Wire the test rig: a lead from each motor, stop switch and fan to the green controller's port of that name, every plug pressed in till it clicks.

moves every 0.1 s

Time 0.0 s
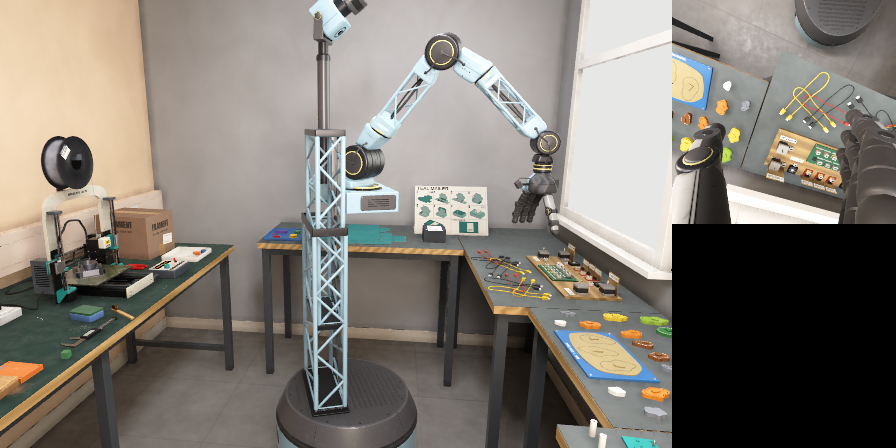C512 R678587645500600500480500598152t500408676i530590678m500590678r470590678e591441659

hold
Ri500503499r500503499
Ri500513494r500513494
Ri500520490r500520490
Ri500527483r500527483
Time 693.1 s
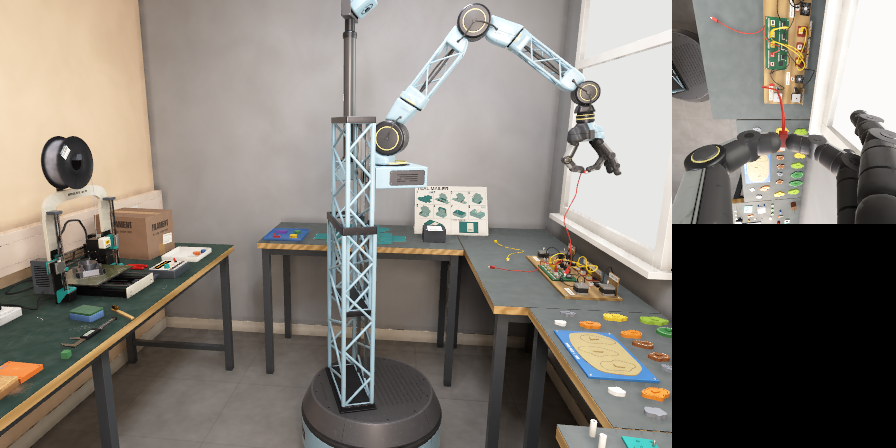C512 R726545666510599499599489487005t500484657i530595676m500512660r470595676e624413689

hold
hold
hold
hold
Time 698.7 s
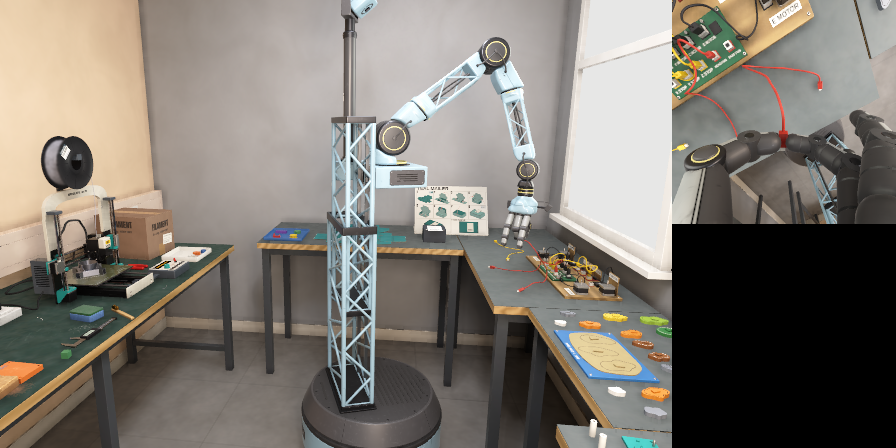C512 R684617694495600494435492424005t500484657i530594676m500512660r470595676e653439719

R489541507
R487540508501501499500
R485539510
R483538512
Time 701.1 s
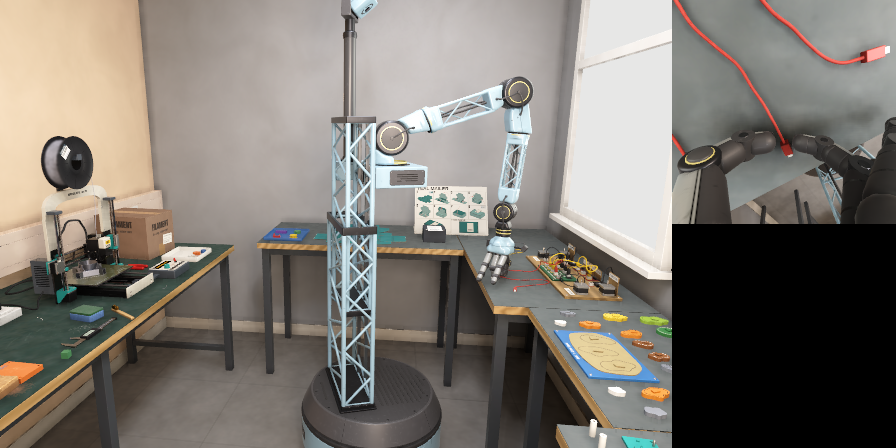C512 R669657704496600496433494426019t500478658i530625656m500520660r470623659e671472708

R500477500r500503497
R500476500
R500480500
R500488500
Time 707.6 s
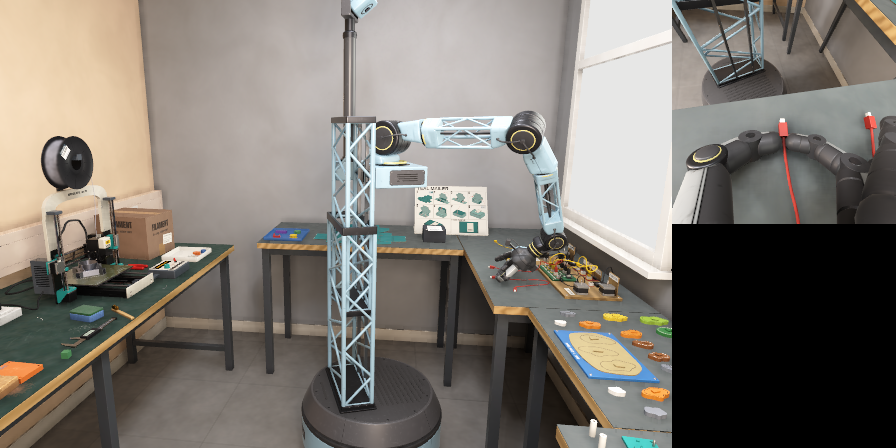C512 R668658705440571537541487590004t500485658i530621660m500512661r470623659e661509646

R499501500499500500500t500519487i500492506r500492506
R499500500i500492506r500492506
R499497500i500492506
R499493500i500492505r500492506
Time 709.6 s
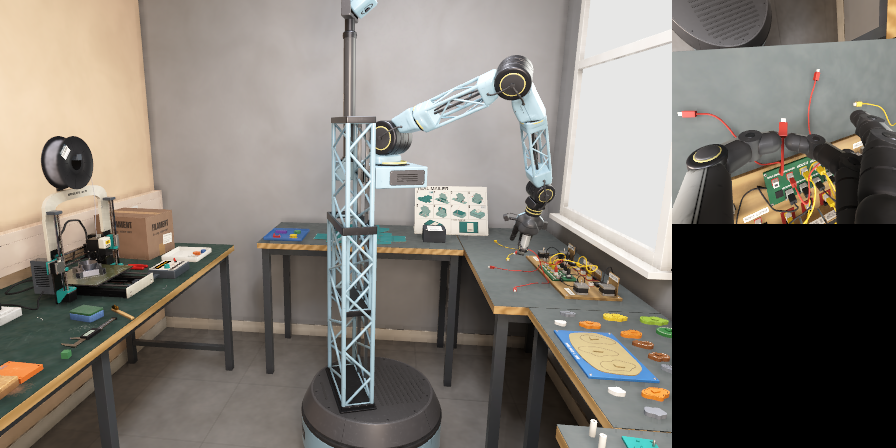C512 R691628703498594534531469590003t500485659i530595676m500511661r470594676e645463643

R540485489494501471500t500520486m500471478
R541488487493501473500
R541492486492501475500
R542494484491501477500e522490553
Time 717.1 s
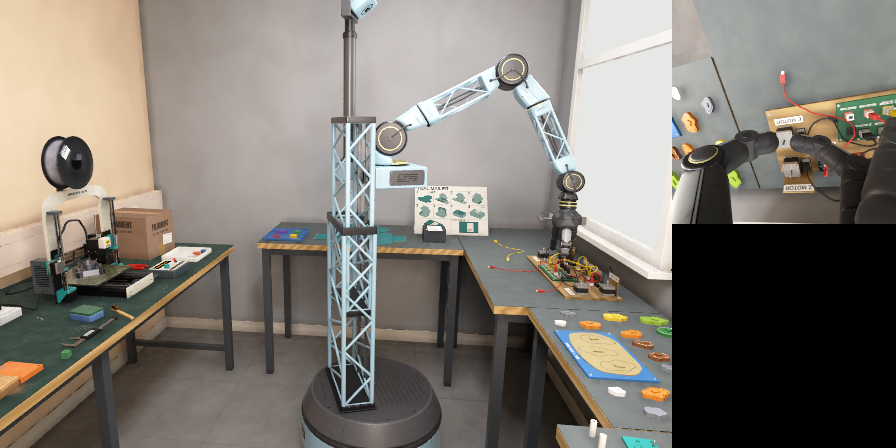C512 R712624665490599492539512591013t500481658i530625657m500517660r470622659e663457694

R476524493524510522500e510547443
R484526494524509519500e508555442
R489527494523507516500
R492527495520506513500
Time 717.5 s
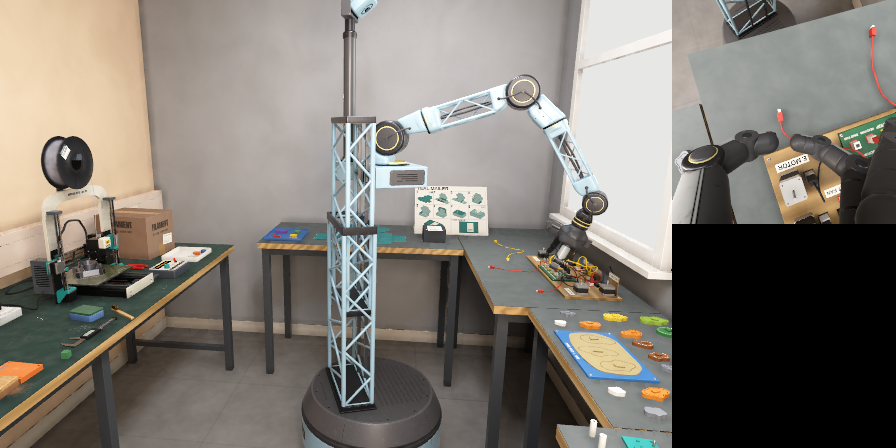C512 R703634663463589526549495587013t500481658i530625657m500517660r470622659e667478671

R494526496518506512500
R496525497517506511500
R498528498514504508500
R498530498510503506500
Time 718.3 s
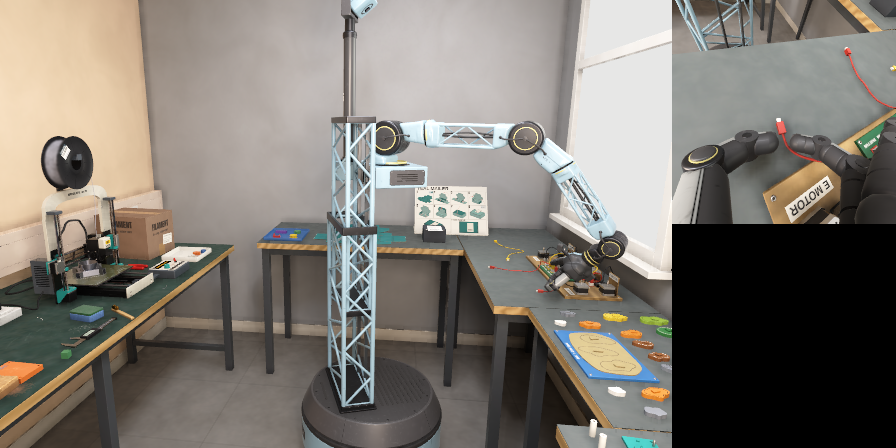C512 R701651662451570553559481579013t500481658i530625657m500517660r470622659e666513655

R499504503499494499500
R497509506498487498500
R496511508497482498500
R496511508497481499500
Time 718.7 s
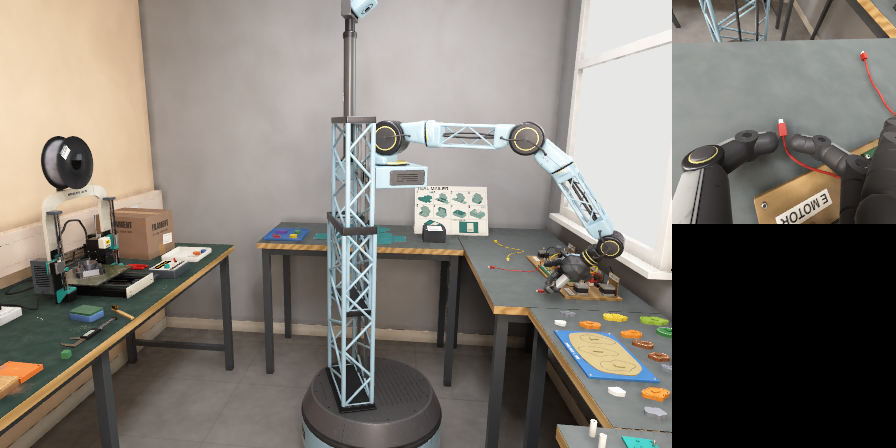C512 R699654664445572543545482588013t500481658i530625657m500517660r470622659e669514661

R496512506498487500500
R497513505499494500500
R498508502500498500500
R499503501r500502498
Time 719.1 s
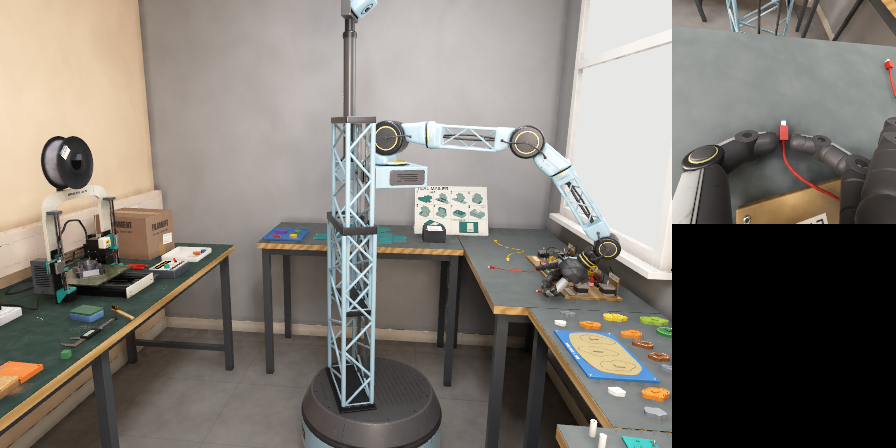C512 R698658665441572535533482593013t500481658i530625657m500517660r470624658e671517665

hold
Rr500502498
Rt500501500m500499500r500501498
Rt500505500m500495500r500501499
hold
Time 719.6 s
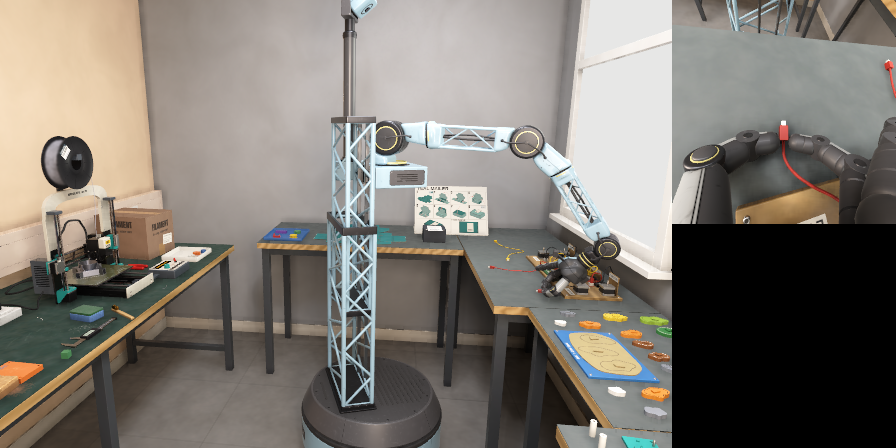C512 R698658665441573535533482593008t500484658i530625657m500515660r470623658e671517665

Rm500495500
Rt500503500m500495500
Rt500502498i500499501m500495497r500501499
Rt500508494i500496503m500484490r500498502
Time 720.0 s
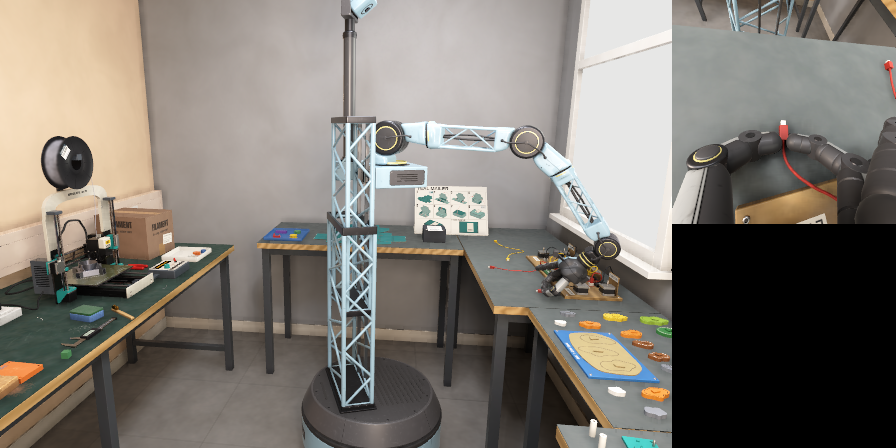C512 R698658665441573535533482593005t500485658i530624657m500513660r470623659e671517666

Rt500515490i500492506m500475482r500494505
Rt500517489i500493506m500473481r500491507
Rt500518488i500492506m500472480r500491507
Ri500492506r500492506
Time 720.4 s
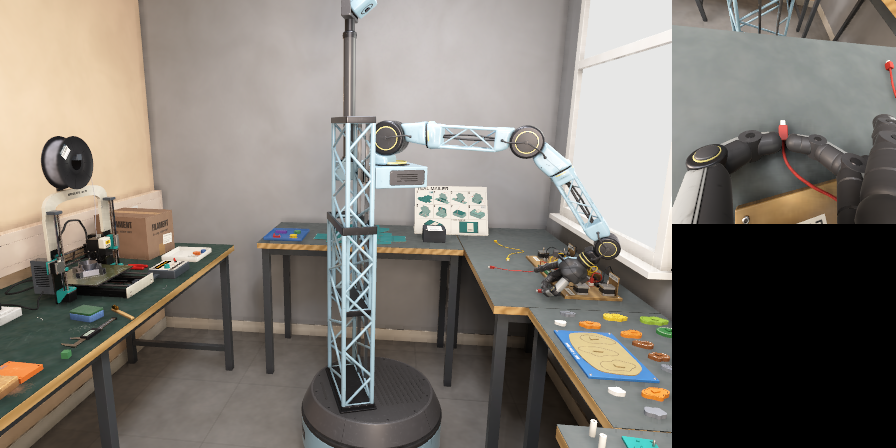C512 R698658665441573535533482593004t500485658i530615665m500513660r470615665e671517666

R500498500i500492506r500492506
R499494500i500492505r500492505
R500488500i500492505m500472481r500493505
R500484500t500517488i500494504m500474482r500494503
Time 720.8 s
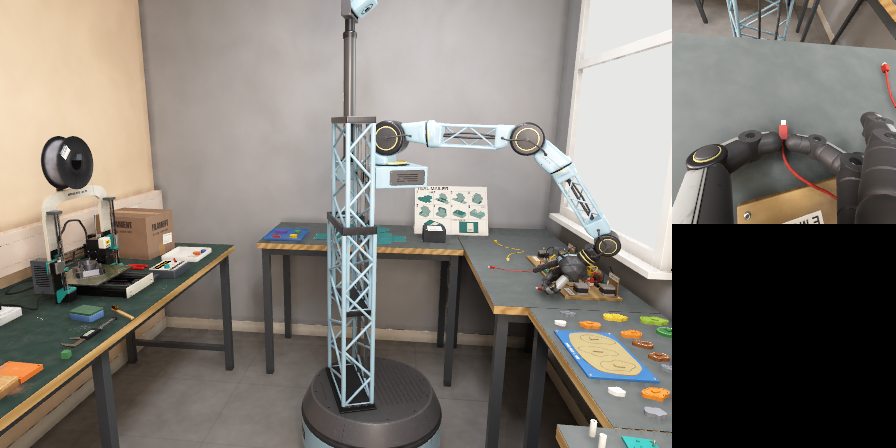C512 R698655665441573535533483593004t500485658i530605672m500512660r470607671e671514666

R500488500t500514491i500492504m500479487r500494503
R500495500t500511493i500493504m500484491
Rt500509494i500496502m500487492r500494503
Ri500497501r500494503
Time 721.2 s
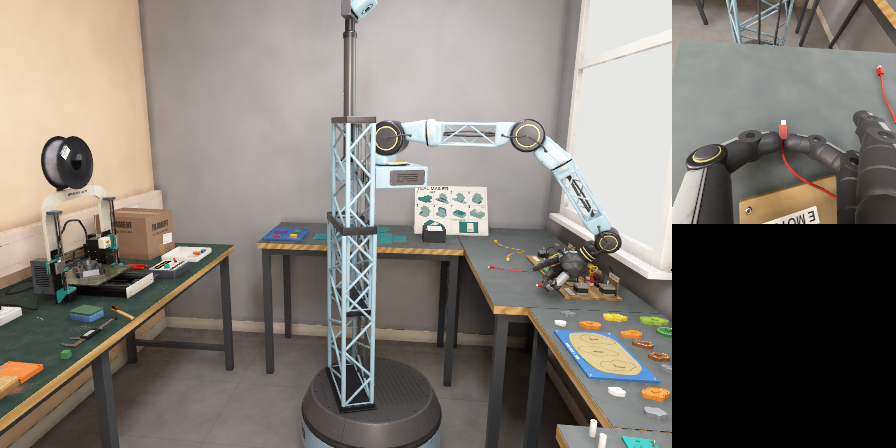C512 R698652665440572535533483593004t500485658i530598675m500512660r470599675e671511666

R500498501500500499500i500499500
R502488507497499495500e502473509
R505477513494499491500i500498500e501450515
R506474516492499486500t500510494m500486492e499438520
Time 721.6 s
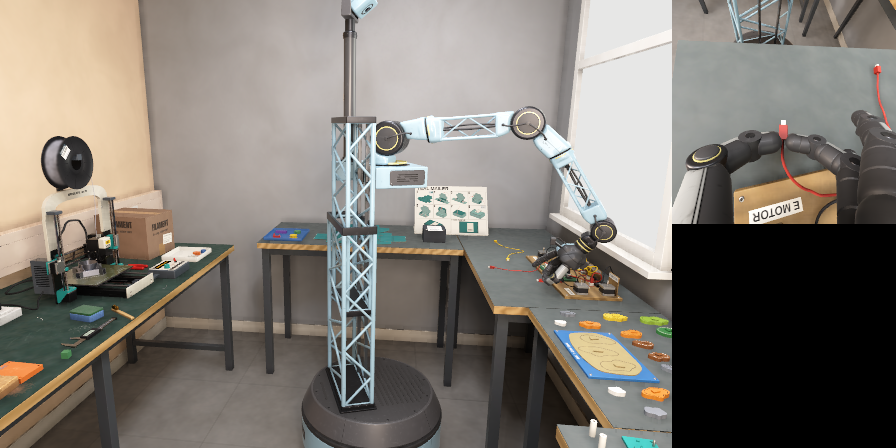C512 R699646669447580530531485594004t500485658i530595676m500512660r470596676e671501669

R505478514491498483500t500512492m500483489e495436521
R505480512490498482500t500514491m500480487
R507481513489498480500t500515489m500478485
R508483515489498478500t500517488m500475483
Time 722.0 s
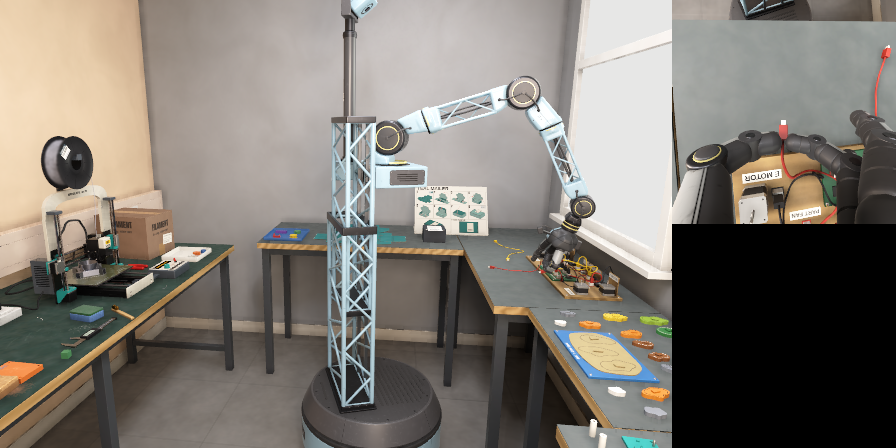C512 R703639674472595516525491597004t500485658i530595676m500512660r470596676e668475678

R509484516489498477500t500519487m500473481
R511487515489498476500
R513489515490498476500
R513491515491498476500
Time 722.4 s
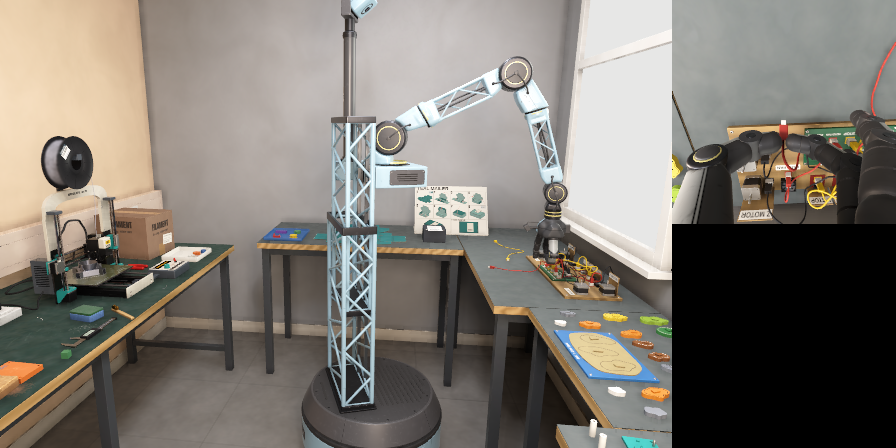C512 R708634681506600501520498598004t500485658i530595676m500512660r470596676e663458688

R514492515491498475500
R515493515492498475500
R516495515494498475500
R518498516495497475500
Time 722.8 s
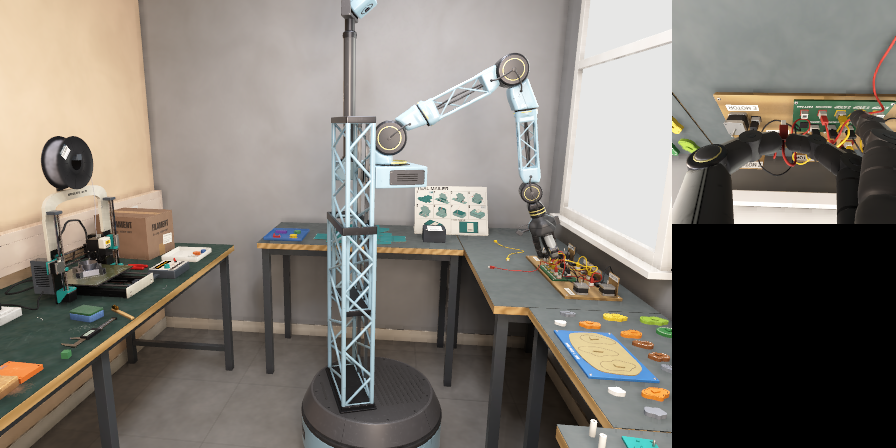C512 R715631687541591492517501598004t500485658i530595676m500512660r470596676e662454694

R519500517496497475500e510520499
R520507517497497475500e516534496
R518519515498498476500e522548499
R515528512499498479500e525558510
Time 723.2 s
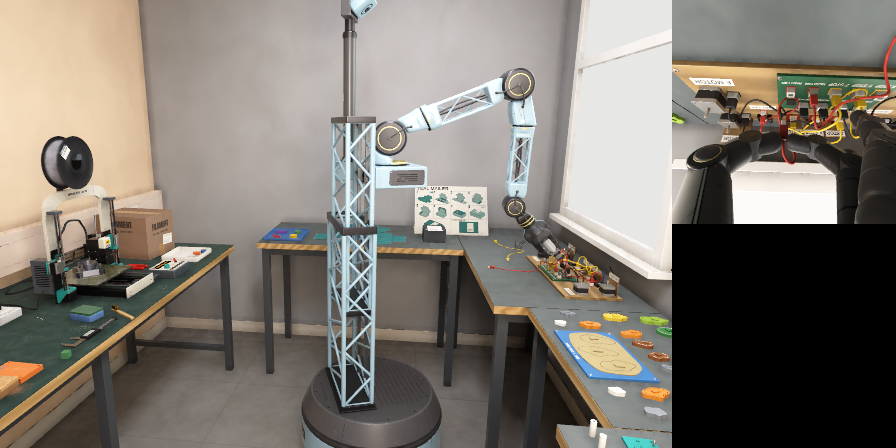C512 R724635694569571491514499599004t500485658i530595676m500512660r470596676e668466695

R509531508500498486500e520551509
R503529503
R500518499t500518489i500499501m500473482r500499500
R500507499t500516490m500475484
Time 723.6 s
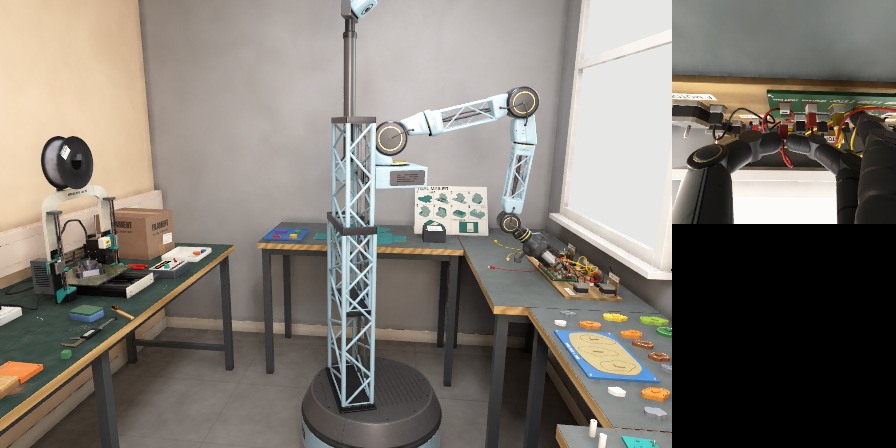C512 R725643695576565492512497599003t500485659i530595676m500512661r470595676e674482697

Rt500513492i500495502m500480488r500496501
Rt500510494i500496502m500484491r500496501
Ri500499500r500498501
Ri500501499r500501500
hold
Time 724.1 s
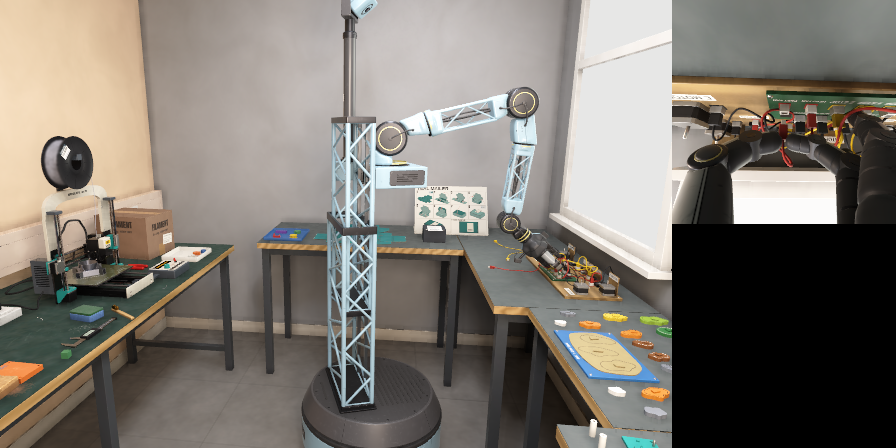C512 R725644696576565492512498599003t500485659i530592677m500512661r470593677e674482697

R500504500i500502499r500502499
R499507501500501500500
R499505501
hold
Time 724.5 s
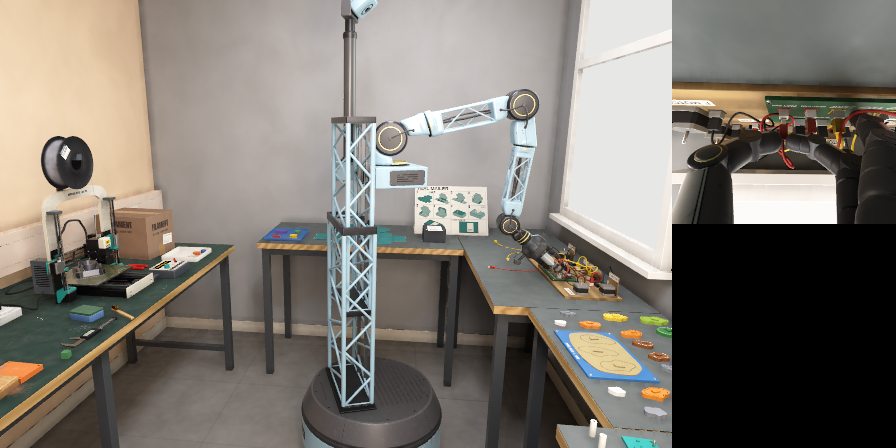C512 R725645696575565492513497599003t500485659i530594676m500512661r470594677e674484697

hold
hold
R500502500
R500503500500500501500
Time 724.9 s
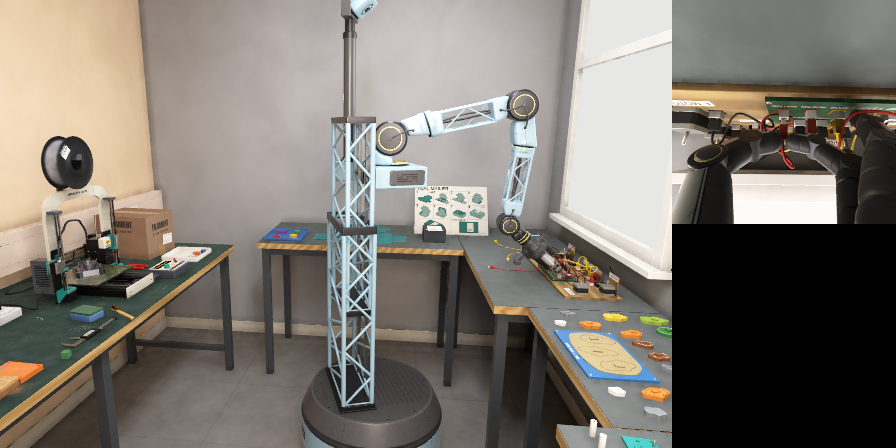C512 R725646696575565492513497599003t500485659i530594676m500512661r470594676e674484697

R500504500
R500504500
Rt500511493i500501500m500483490
Rt500513492m500480488
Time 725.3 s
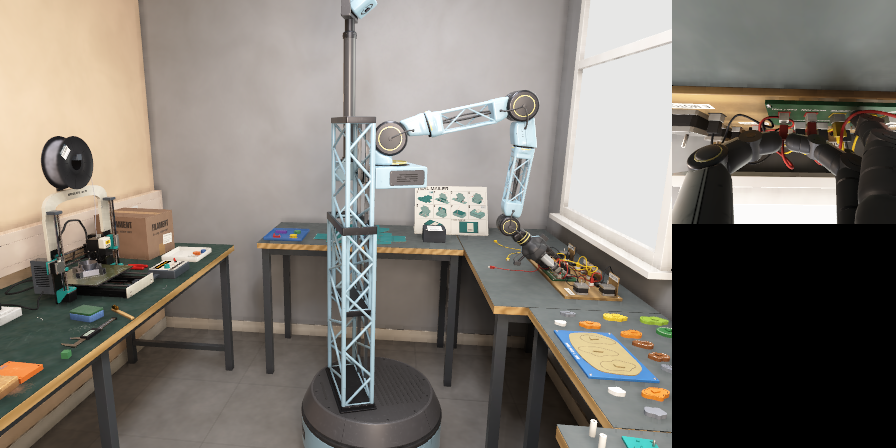C512 R725647696575566492513498599003t500485659i530594676m500512661r470594676e675485698

R500502500t500515490m500478485
Rt500517489m500475483
Rt500519487m500472480
Rt500520486m500470478
hold
R500503500
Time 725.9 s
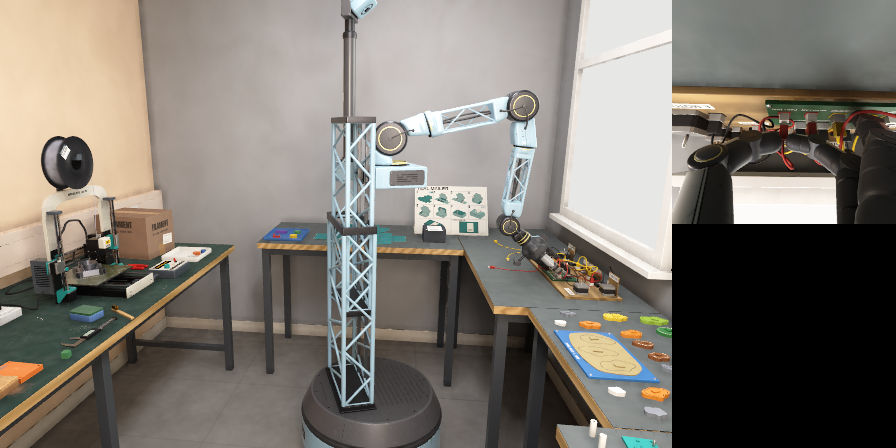C512 R725647696575566492513498599003t500485659i530595676m500512661r470594676e675485698

R500504501
R500504501
hold
hold
R500501500t500517489i500499501m500474483
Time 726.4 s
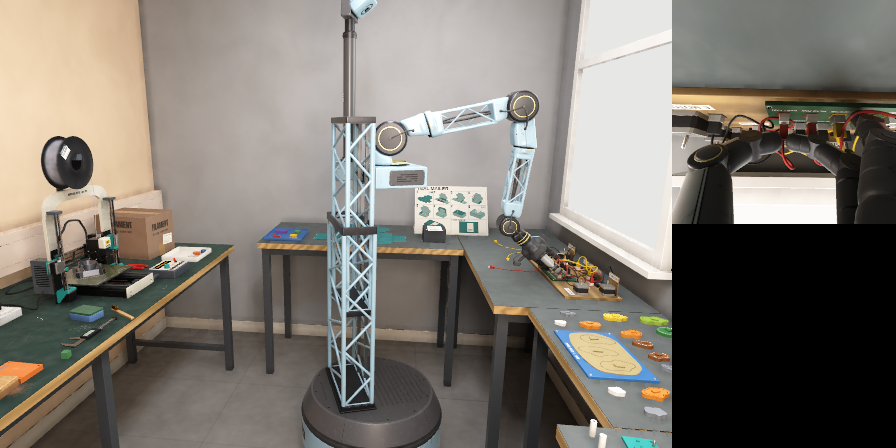C512 R725647696575565492513497599003t500485659i530595676m500512661r470594676e675486698

R500499500t500515490m500477485
Rt500511492i500506497m500483489r500507497
Rt500504496i500513493m500494495r500520489
R500499500t500498499i500525485m500502499r500520489
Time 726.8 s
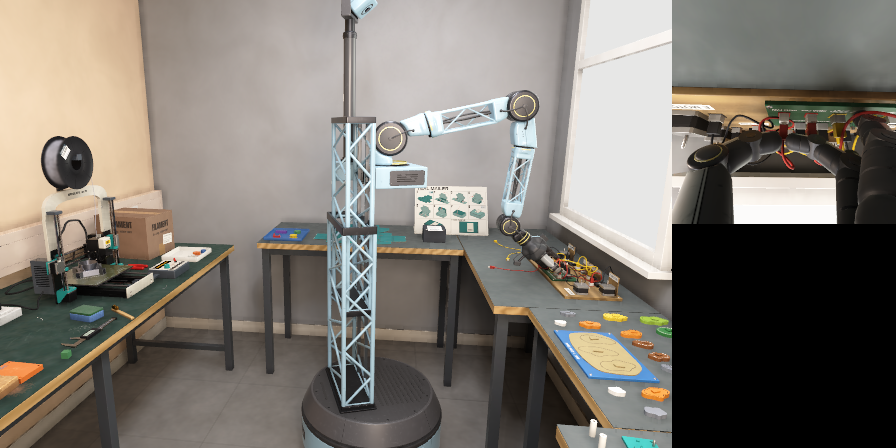C512 R725647696575566492513497599003t500485659i530600674m500512661r470602673e675485698

Ri500521486m500503499r500516489
Rt500497499i500514489m500504500r500512490
Ri500505496m500502500r500506495
Rt500499500i500509492r500507494
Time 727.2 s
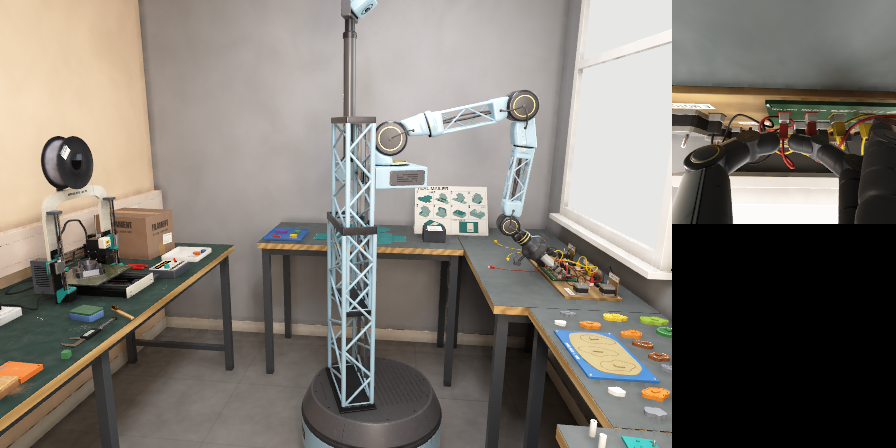C512 R725647696575566492513498599009t500483658i530618663m500515660r470617664e675485698

R500499500500499500500i500508493r500508493
R500495499500495501500i500505496r500508492
R501491499500490503500r500509491
R503491499500482504500r500510490
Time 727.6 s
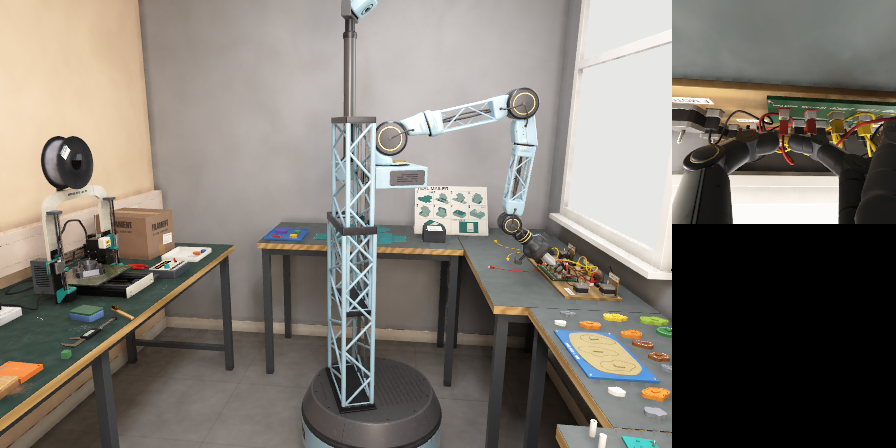C512 R725645696574567497506498600009t500482658i530624657m500515660r470621661e674482696

R505494499499476504500e491487467
R505498498499477503500r500506495
R505499499499481502500t500501500m500499500r500501499
R503500500499488501500t500505500m500496500
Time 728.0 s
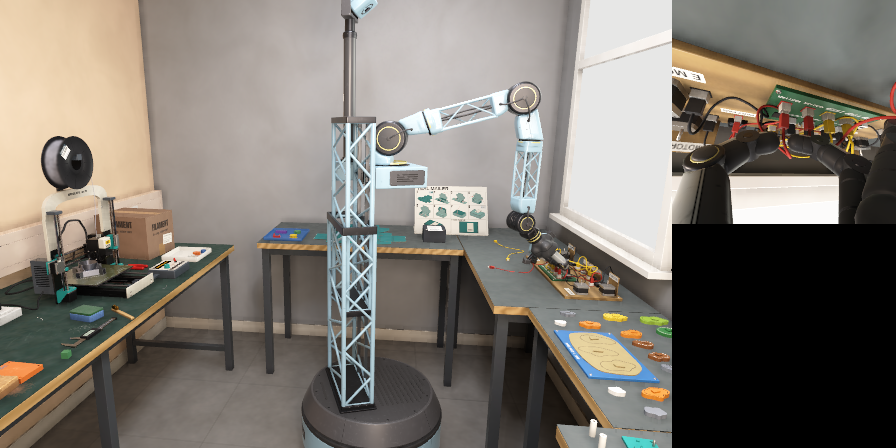C512 R727644696569571518475500597009t500483658i530625657m500515660r470626656e671479685

Rm500495500
R500500500t500505500m500495500
Rt500504500m500495500
Rt500504500m500495500
Rt500505499m500494499
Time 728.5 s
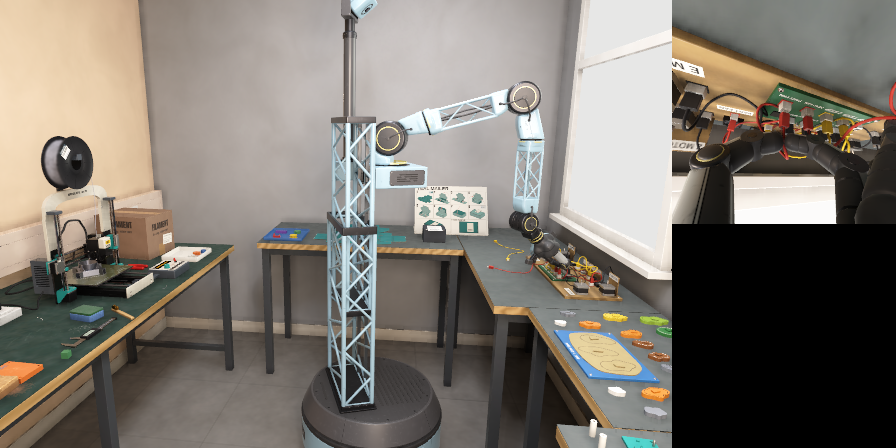C512 R728643696568571520471500596000t500488659i530625657m500510661r470625657e670479683

Rt500502498i500499501m500497498r500499501
Rt500504497i500496504m500494496r500495504
Rt500505497i500493506m500492496r500493506
Ri500492507r500492506
R500501500i500490508r500492506
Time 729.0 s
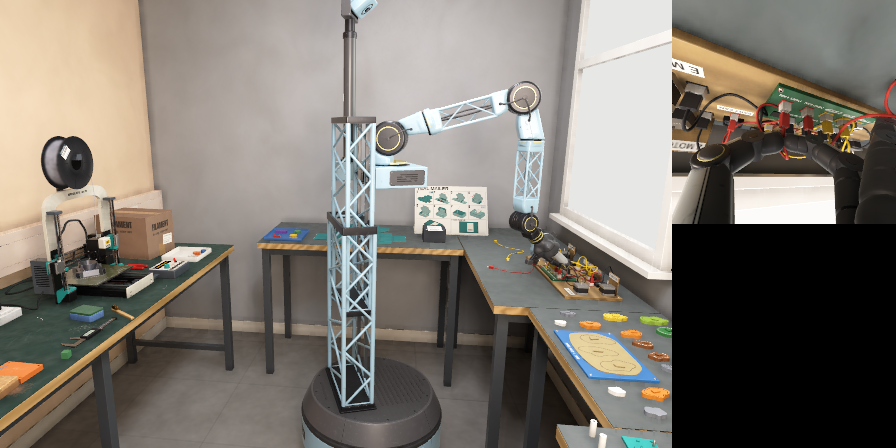C512 R728643696568571520471500596000t500488659i530617664m500509660r470618662e670479683

R500503500i500493505r500492506
R500505500i500494504r500492505
R500506500r500492505
R500507500i500496503r500492505
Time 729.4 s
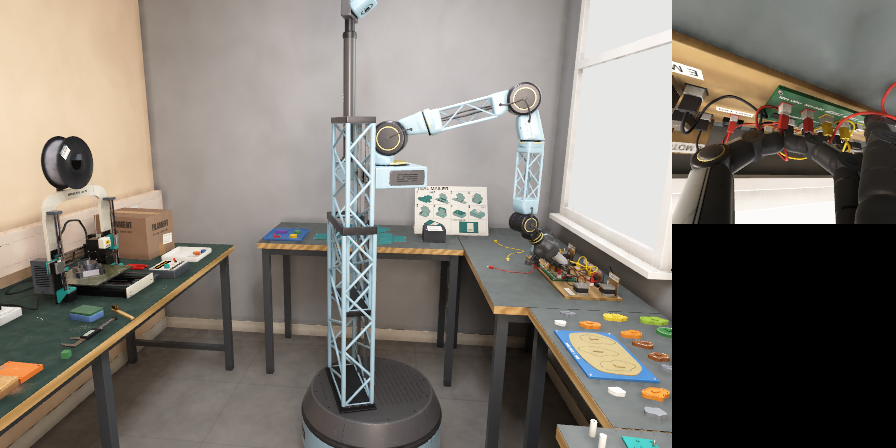C512 R728644696568571520471500596000t500489658i530609669m500508660r470608669e671480683

R500507501t500504498i500495503r500492505
R500508501i500496502r500492505
R500509500i500499500r500492504
R499510500i500498501
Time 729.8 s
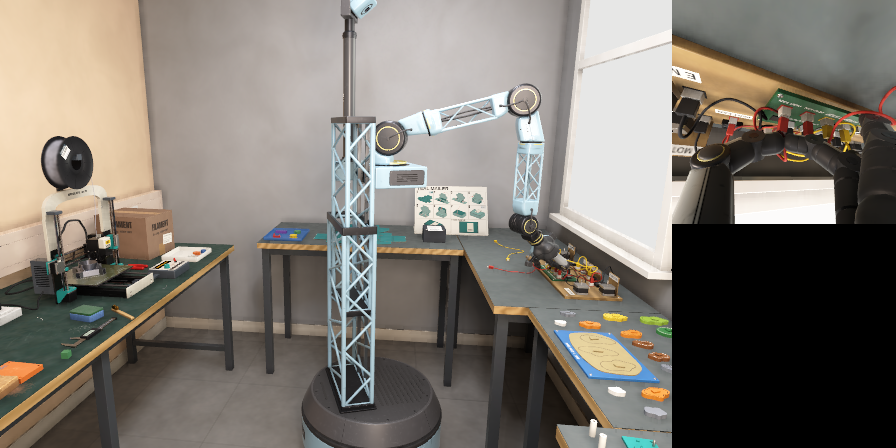C512 R728646696568571520471500596000t500489657i530604672m500508659r470599675e671481683

R499510500i500495502
R500510500r500498501
R500511500i500496502
R499511500i500495502
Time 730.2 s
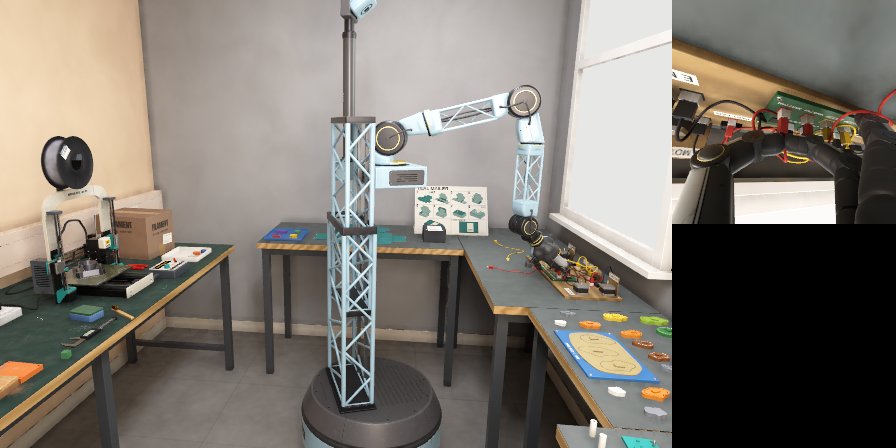C512 R728647696568570520471500596000t500490656i530600674m500509658r470595676e672482684

Ri500495502
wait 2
R499510499
R499508499t500502500i500501500m500494499r500501499
R500502500t500499501i500511494m500498500r500511494
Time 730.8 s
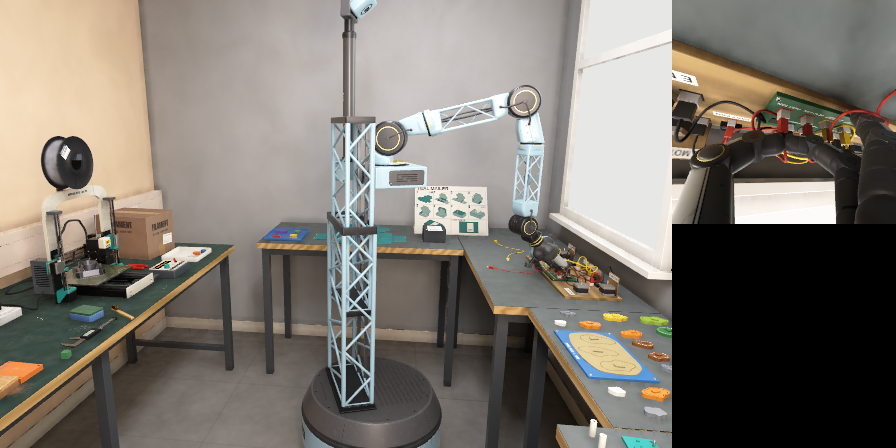C512 R728647696568571520471500596000t500490656i530595676m500509658r470595676e672482684

R498493498t500495502i500520489m500503501r500524485
R493483493t500494502i500518489m500506502
R488475487502501501500t500494502i500516489m500506501r500516489e488475484
R482471479505504503500i500513490m500504500r500509493e481468470
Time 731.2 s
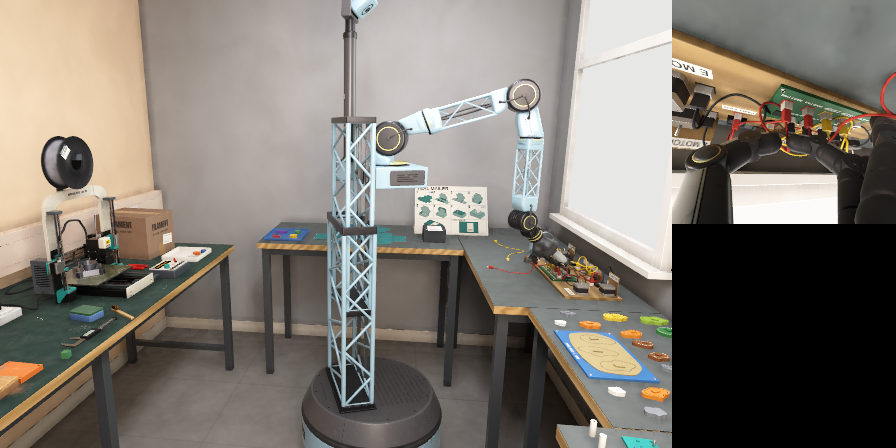C512 R725640694567571520472499596007t500484658i530616664m500514660r470618662e669475681

R477475479510508508500t500498500m500502500r500506495e477469463
R475483491516513514500t500497500m500502500r500504497
R475489502520517518500i500501499
R476493507521519520500
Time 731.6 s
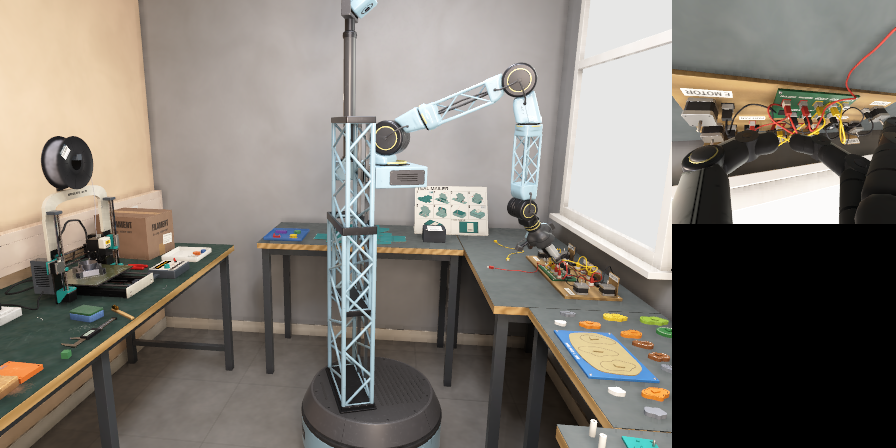C512 R714632689558578524492476597012t500481658i530625657m500517660r470625656e659463666

R478494507520521521500
R479495508518522521500
R481495509517523521500
R482495509516524521500
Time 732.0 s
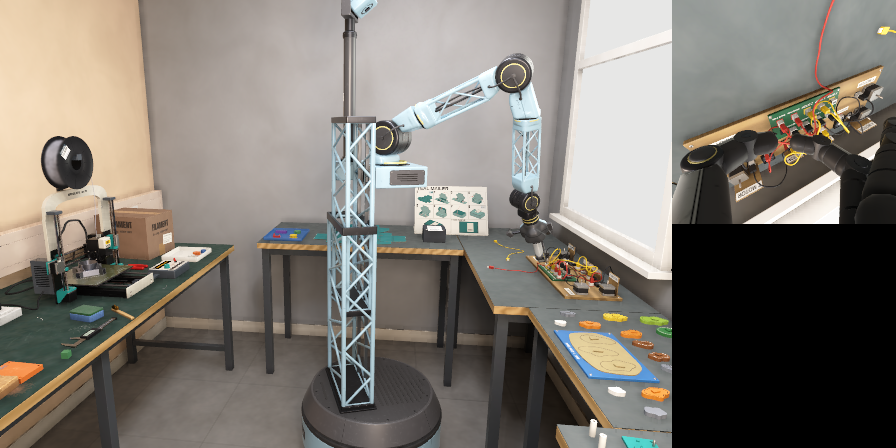C512 R705630692542586529534456583014t500480658i530625657m500517660r470625657e649460650

R482496508515524521500
R483497509513525521500
R484498510512526520500
R485499512510526520500
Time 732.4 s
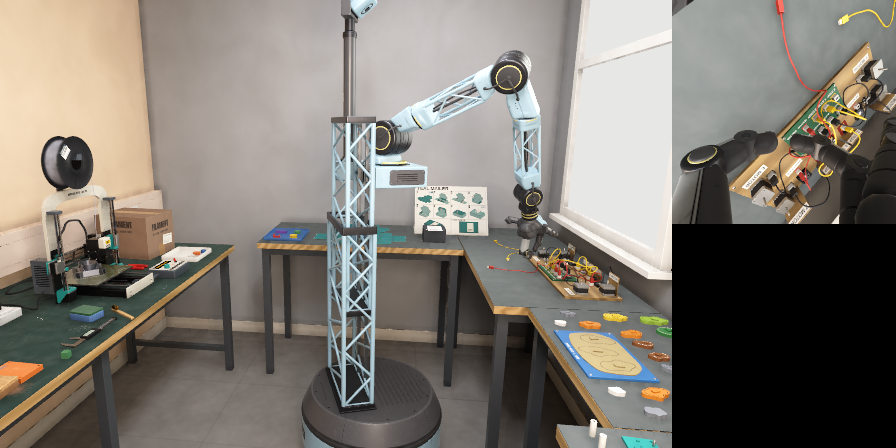C512 R698629696527591533574459553014t500480658i530625657m500517660r470625657e642461641

R484500511508527520500
R485500512507527519500
R486501513505528519500
R487501513504529518500
